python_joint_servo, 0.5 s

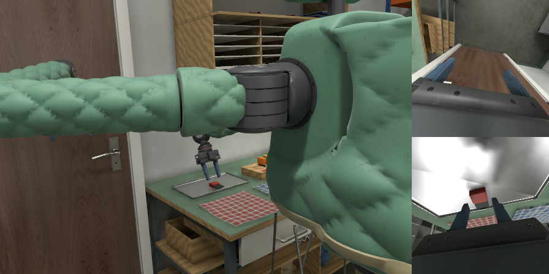R joints 79 30 -99 76 102 -91 -135, 823 -154 852, -42 1 -91, -1 -100 0, 51. L joints 93 66 -84 102 93 -98 36, 755 467 1159, 0 0 -100, 0 100 0, 110. Torso joints 737. Base. Camera -430 707 1346, 82 -54 -19, -56 -83 -6
right.servo_j([1.383, 0.528, -1.722, 1.323, 1.779, -1.582, -2.348])
right.gripper.move(0.051)
left.servo_j([1.619, 1.160, -1.463, 1.782, 1.616, -1.709, 0.626])
left.gripper.move(0.110)
torso.move(0.737)
base.move(0.000, 0.000, 0.000)

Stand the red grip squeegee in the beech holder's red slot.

right.servo_j([1.370, 0.521, -1.721, 1.308, 1.778, -1.582, -2.356])
